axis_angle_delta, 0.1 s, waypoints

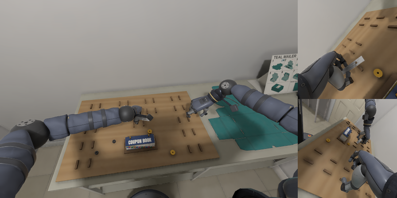R 479 -321 985, 0 1 -100, 0 100 1, 37, tips 15 11 113, 15 83 114, 6 43 74, -10 40 66, -21 39 59. L 541 -3 929, 0 0 -100, -95 32 0, 6, tips 18 -31 107, 18 -61 108, 6 -44 65, -10 -42 57, -22 -41 52. Base. Camera 129 -11 1550, 67 -9 -73, -13 -99 0

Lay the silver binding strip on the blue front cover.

right position: 0.0 0.0 0.0; rotation: -0.07 0.01 1.00 7.0; gripper: 3.6; thumb: 0.0 0.1 -0.1; middle: 0.0 0.0 0.0; ring: 0.0 0.0 0.0; little: 0.0 0.0 0.0
left position: -1.1 -0.1 4.2; rotation: 0.24 0.88 -0.40 0.2; gripper: 0.0; thumb: 0.0 -0.1 -0.2; index: 0.1 0.5 -0.2; middle: 0.0 0.0 0.0; ring: 0.0 0.0 0.0; little: 0.1 0.1 0.1
base: 0.0 0.0 0.0
